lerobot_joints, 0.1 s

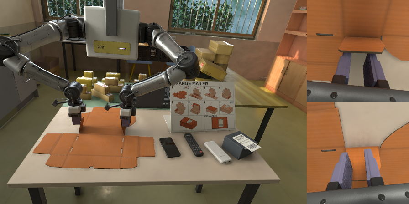R joints 76 37 -120 118 59 -63 -4, 362 -153 866, 0 0 -100, -99 -10 0, 24. L joints 78 28 -122 115 62 -62 -2, 367 106 866, 0 0 -100, -99 14 1, 24. Torso joints 433. Base. Camera 1216 137 1436, -88 11 -45, 7 99 9
{"right_j1.pos": 76.3, "right_j2.pos": 36.6, "right_j3.pos": -120.4, "right_j4.pos": 117.9, "right_j5.pos": 59.4, "right_j6.pos": -63.3, "right_j7.pos": -4.2, "right_grip.pos": 25, "left_j1.pos": 78.2, "left_j2.pos": 28.0, "left_j3.pos": -121.9, "left_j4.pos": 114.6, "left_j5.pos": 62.4, "left_j6.pos": -62.2, "left_j7.pos": -1.6, "left_grip.pos": 25, "t1.pos": 433.4, "forward.pos": 0.0, "left.pos": 0.0, "turn_left.pos": 0.0}

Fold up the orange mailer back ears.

{"right_j1.pos": 72.7, "right_j2.pos": 30.9, "right_j3.pos": -119.3, "right_j4.pos": 113.0, "right_j5.pos": 58.4, "right_j6.pos": -63.1, "right_j7.pos": -2.1, "right_grip.pos": 25, "left_j1.pos": 74.6, "left_j2.pos": 22.8, "left_j3.pos": -121.0, "left_j4.pos": 109.6, "left_j5.pos": 61.4, "left_j6.pos": -62.2, "left_j7.pos": 0.0, "left_grip.pos": 25, "t1.pos": 433.5, "forward.pos": 0.1, "left.pos": -0.1, "turn_left.pos": 0.0}
